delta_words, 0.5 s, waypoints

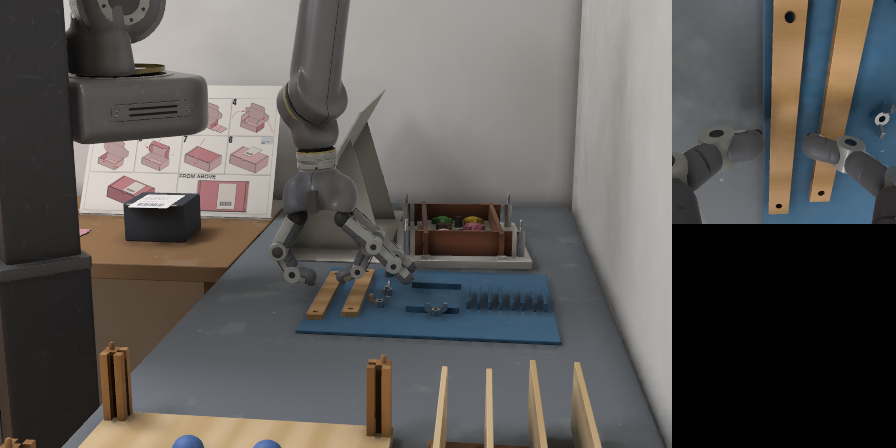R -17 425 1416, 7 100 -1, 99 -7 -15, 30, tips 0 -28 158, 30 125 157, 0 25 160, -30 125 157. Base. Camera 453, 0 23 97, 100 1 0

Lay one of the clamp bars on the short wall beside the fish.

R down 17 near 4 tipaway 0 close 1t500500500i500500500m500501500r500500500 B500500500
